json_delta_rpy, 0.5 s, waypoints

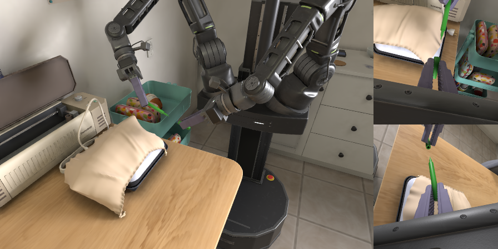R 433 -294 208, 38 61 -70, 70 30 65, 9. L 422 -147 161, 10 -79 -61, -100 -8 -6, 11. Camera 1019 138 620, -74 -35 -57, -43 91 0

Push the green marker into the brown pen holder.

{"right": {"position": {"x": -29.6, "y": -106.9, "z": 24.5}, "rotation": {"roll": -17.0, "pitch": -3.8, "yaw": 10.2}, "grip": 0.00}, "left": {"position": {"x": 29.5, "y": 65.1, "z": -65.2}, "rotation": {"roll": 15.4, "pitch": 4.2, "yaw": 10.9}, "grip": 0.00}}
